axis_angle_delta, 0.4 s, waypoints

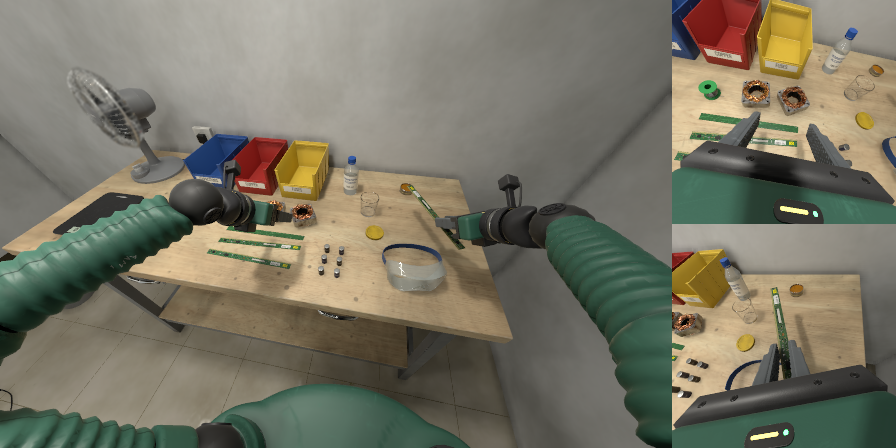R 553 -236 322, 70 25 -67, 34 -94 0, 18. L 532 220 323, 68 -10 -73, -15 -99 0, 80. Base. Head 6 46. Camera 113 6 740, 69 7 -72, 10 -100 0

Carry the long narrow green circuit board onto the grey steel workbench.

right position: 0.0 0.0 0.0; rotation: -0.93 -0.19 -0.31 0.1; gripper: 0.0
left position: 0.0 0.0 0.0; rotation: -0.79 -0.54 -0.28 0.1
base: 2.6 -3.0 -2.6
